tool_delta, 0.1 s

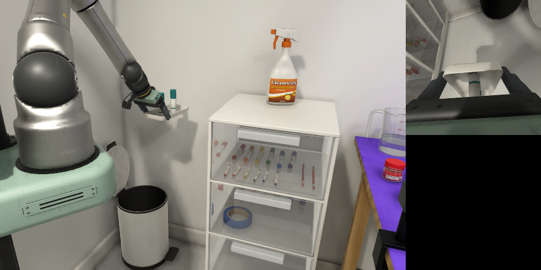R -177 351 1163, 30 82 48, -85 1 52, 99. Base. Camera 1172, 0 35 94, 100 -1 0

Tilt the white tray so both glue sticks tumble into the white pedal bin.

R532508542493499491489 B500500500
